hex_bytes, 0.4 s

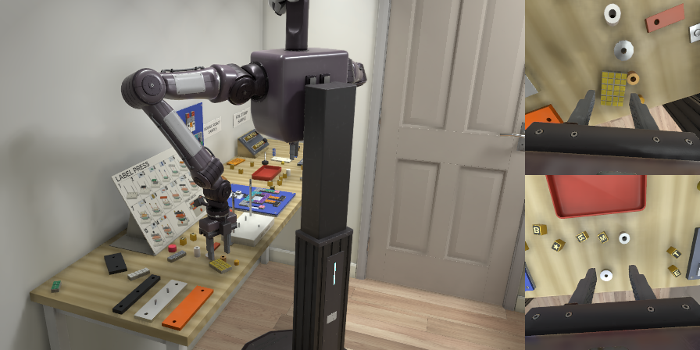R 152 654 2099, 0 100 0, 37 0 93, 47. L -129 712 1278, 0 100 0, 74 0 67, 50. Base. Camera 766, 0 34 94, 100 -1 0

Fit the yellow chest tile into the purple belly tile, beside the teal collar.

7FE7FC7FD8008008009277F27FD8088008008008A7800800800
